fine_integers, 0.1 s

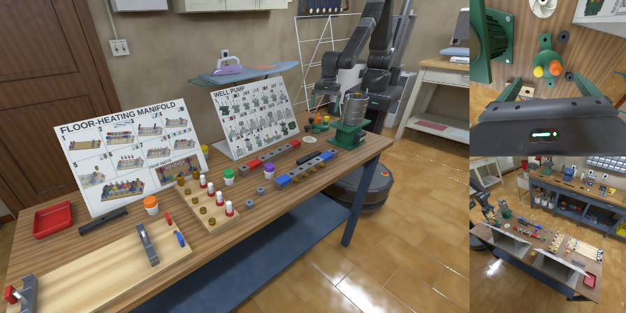R 573 -73 896, 0 0 -100, 15 -99 0, 107. Base. Camera 1655 383 1297, -59 -61 -52, -70 71 -4
57348,-7348,89635,-31322,-2323,-30,10680,0,0,0

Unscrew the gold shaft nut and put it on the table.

57608,-6799,94155,-31409,-36,-26,6680,-1,0,0
